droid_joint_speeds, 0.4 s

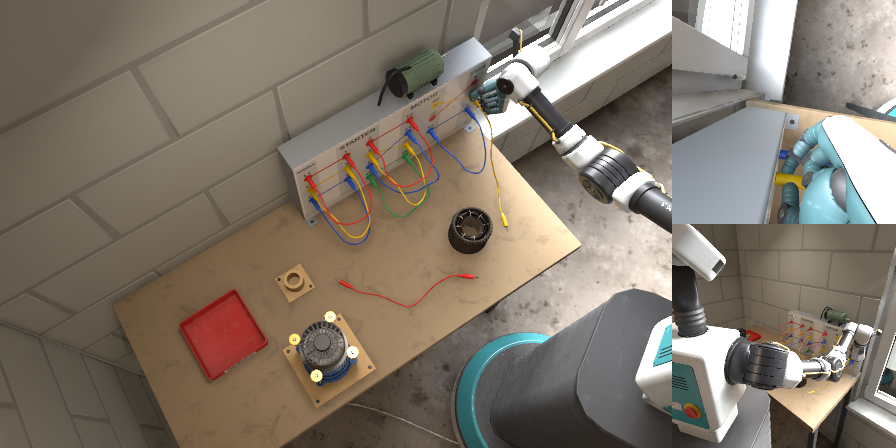R joints 52 28 53 26 -89 130, 634 -485 161, 74 36 -56, -42 -41 -81, 0, tips 11 39 105, 18 58 109, 7 45 62, -10 43 55, -22 42 51. Torso joints 422. Base. Camera 457 435 1418, 23 -32 -92, -87 -49 -5

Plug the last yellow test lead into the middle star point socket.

[-0.04, 0.00, 0.08, 0.01, -0.03, 0.03, 0.99, -0.028, -0.069, 0.046, -0.020, 0.075, 0.056, 0.000, 0.000, 0.000, 0.000, 0.000, 0.000, 0.000, 0.000, 0.000, 0.000, 0.000, 0.000, 0.000]
